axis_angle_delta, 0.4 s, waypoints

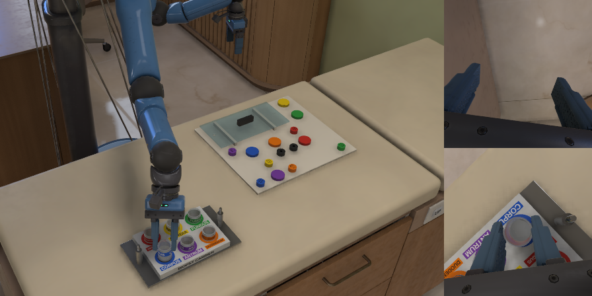R 13 -912 852, -15 -48 -87, -95 31 0, 35. L 529 67 816, 0 0 -100, 0 100 0, 94. Base. Camera -171 -1821 1925, 26 73 -63, 95 -30 4

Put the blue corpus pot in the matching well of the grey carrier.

right position: 0.0 0.0 -1.9; gripper: 4.8
left position: 0.0 0.0 0.0
base: 0.0 0.0 0.0
